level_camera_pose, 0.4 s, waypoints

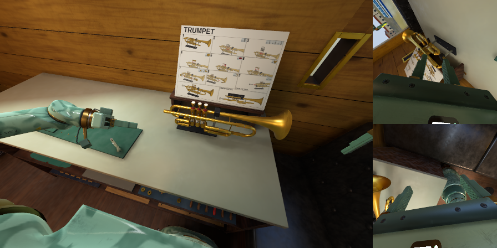R 423 283 110, 0 100 -1, 26 -1 -97, 110. L -200 368 323, 90 41 15, -41 67 62, 35. Base. Head 15 48. Camera 524, 0 74 67, 100 0 0
R606571277500600499526499403110 L450592331590541515459567562035 B500500500 E500500

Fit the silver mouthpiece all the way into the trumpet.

R606571278500600499526499403110 L427597329593535510476538589035 E499500
